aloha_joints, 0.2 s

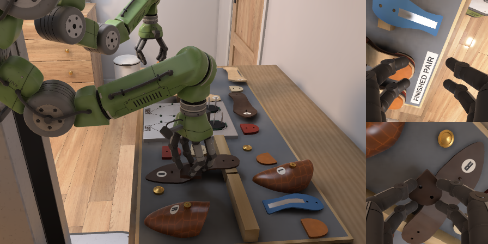R joints -6 -45 76 79 124 142 2, 375 -166 71, 0 0 -100, -62 78 0, 26, tips 19 -21 146, 18 21 147, -18 20 147, -18 -23 147. L joints 57 -31 83 63 66 -155 26, 273 501 125, 0 0 -100, -95 -30 0, 52, tips 18 34 146, 18 -34 146, -18 -34 146, -18 34 146. Torso joints 711. Base. Camera 300 -845 565, 7 87 -48, 100 -7 1
[1.002, -0.543, 1.450, 1.108, 1.150, -2.705, 0.453, 0.41, 0.018, 0.034, 0.146, 0.018, -0.034, 0.146, -0.018, -0.034, 0.146, -0.018, 0.034, 0.146, -0.105, -0.791, 1.327, 1.382, 2.168, 2.484, 0.031, 0.21, 0.019, -0.021, 0.146, 0.018, 0.021, 0.147, -0.018, 0.020, 0.147, -0.018, -0.023, 0.147, 0.711, 0.000, 0.000, 0.000]

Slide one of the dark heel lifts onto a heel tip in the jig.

[1.002, -0.542, 1.449, 1.107, 1.150, -2.705, 0.453, 0.41, 0.018, 0.034, 0.146, 0.018, -0.033, 0.146, -0.018, -0.034, 0.146, -0.018, 0.034, 0.146, -0.253, -0.648, 1.351, 1.292, 2.044, 2.650, 0.319, 0.09, 0.019, -0.013, 0.144, 0.018, 0.007, 0.142, -0.018, 0.007, 0.142, -0.018, -0.008, 0.143, 0.711, 0.000, 0.000, 0.000]
